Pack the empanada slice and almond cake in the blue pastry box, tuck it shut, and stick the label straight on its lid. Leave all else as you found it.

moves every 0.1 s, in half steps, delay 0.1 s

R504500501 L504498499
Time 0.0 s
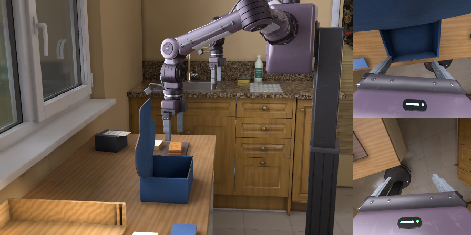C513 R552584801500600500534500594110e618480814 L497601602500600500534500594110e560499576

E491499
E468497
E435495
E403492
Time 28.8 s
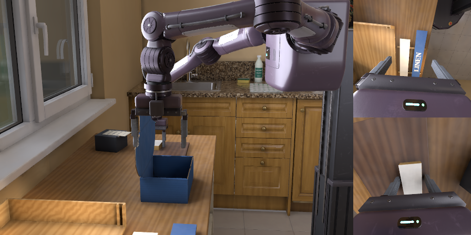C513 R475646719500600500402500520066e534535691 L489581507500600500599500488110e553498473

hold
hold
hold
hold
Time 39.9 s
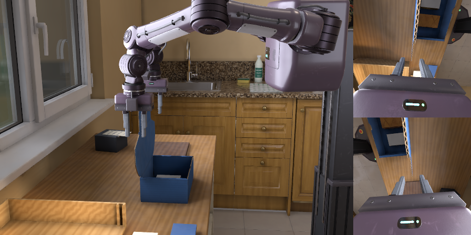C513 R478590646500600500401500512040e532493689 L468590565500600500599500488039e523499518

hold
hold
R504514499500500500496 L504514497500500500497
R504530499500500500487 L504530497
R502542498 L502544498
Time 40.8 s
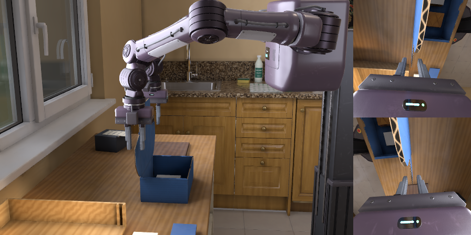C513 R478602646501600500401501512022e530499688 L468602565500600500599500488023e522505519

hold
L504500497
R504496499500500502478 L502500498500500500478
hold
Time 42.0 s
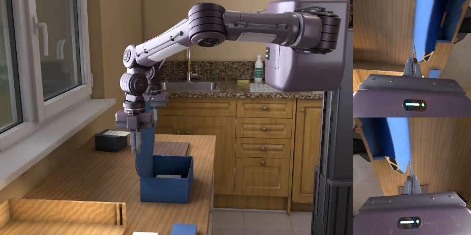C513 R478604646500600500401500511002e529500688 L468604565500600500599500488002e521506520

R518498496500530500500 L518498498500472500500
R519498494500534500500 L520498500500468500500
R519498494500534500500e497504496 L522498499500464500500
R519498492500536500500 L521498502500464500500
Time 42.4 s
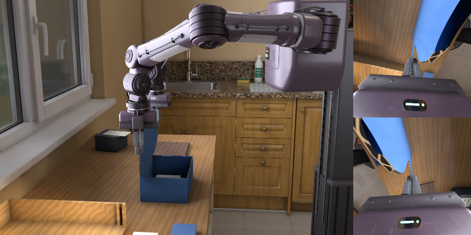C513 R481604645500600500405500532002e530501690 L471604565500600500600500508002e522508517

R518498490500536500500 L519498502502464500500
R518498490500536500500 L519498504502464500500e501506496
R518500488500536500500 L520498506500464500500e499494504
R516498488500536500500 L520498506500464500500e499492504
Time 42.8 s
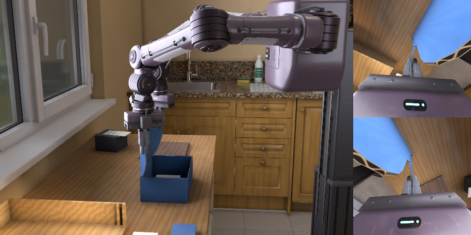C513 R484604644500600500417500556002e531502692 L475604565500600500594500535002e522509514

R516498487500536498500 L518498508502466500500e499500506
R515498485500534498500 L518498508502466500500e500506500
R513498485500534500500 L516498509500464500500e498500502
R513498485500536500500 L517498511500464500500e497498507
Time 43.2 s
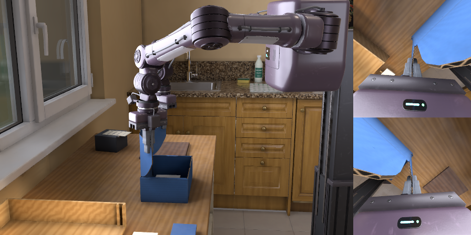C513 R487604641500600500436500577002e531504692 L478604567500600500580500559002e523508514

R513498483500536500500 L515498511500466500500e497498507
R513500483500536500500 L515500511502466500500e499506504
R510498481500534500500 L513498512502464500500e498506509
R508498482500534498500 L513498514500464500500e496502511
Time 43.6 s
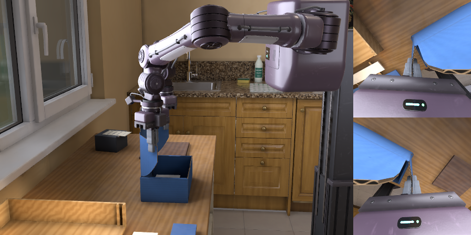C513 R489604638500600500459500591002e531505692 L481604570499600500562500579002e523508514

R507500482500536500500 L511498514500464500500e497496513
R507500482500536500500 L509500514502466500500e497502515
R507500482500534500500 L509498514502466502500
R508500482501534504500 L512500516501464504500
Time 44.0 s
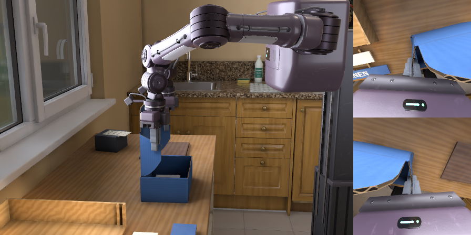C513 R490604634500600500486500599002e530507690 L483604573500600500538500593002e522507516

R512504481500532510500 L515504515504468509500
R515508483499528516500 L520508510505472515500
R522514487501520522500e503506505 L524514505505480523500
R525518491502512528500 L527518501504490530500e511522467
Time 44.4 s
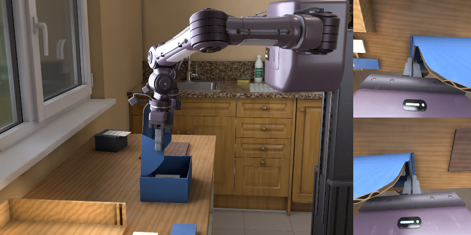C513 R492605630492600501510500600002e530509690 L486605577492600501514500599002e522510514

R525522495503504532500 L526522499505496532500
R525524495505500534500 L526524497505498534500
R523526495505500534500e504550507 L524526497505500534500
R522526495505500532500e513570512 L522528497505500534500e510538478
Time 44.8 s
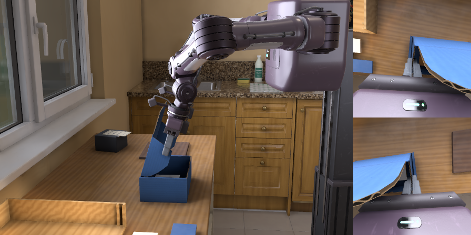C513 R497610629468594504515501599002e531512692 L491610577467594503509500600002e525515507

R518522498504500528500e514562509 L520524498506500529500e517546474
R514516497503500522528e513546505 L518520496505500522500e517544476
R510510498502500512500 L512512498502502512500e511526485
R504502499 Le507510492
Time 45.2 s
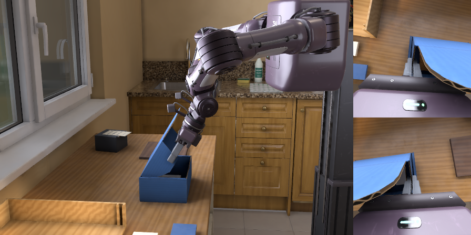C513 R501615628447585506514502599002e534525694 L494615576447585506509498600002e527523503

R502498500500502500500
R502498500
hold
R504496499502498500500 L502500500502500500500
